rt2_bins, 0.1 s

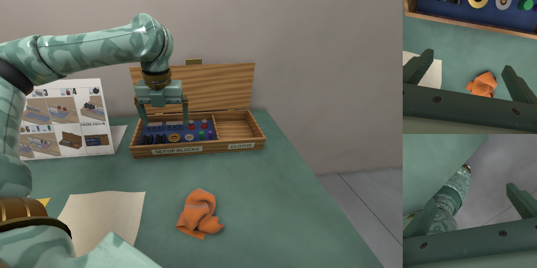R 298 -286 1107, 0 0 -100, 0 -100 0, 110. L 425 285 1069, -1 1 -100, 46 -89 -2, 110. Base. Head 26 43. Camera 156 35 1344, 66 32 -68, 43 -90 0

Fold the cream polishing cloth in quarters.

0 128 128 128 128 128 128 0 128 128 128 128 128 128 1 118 135 134 128 128
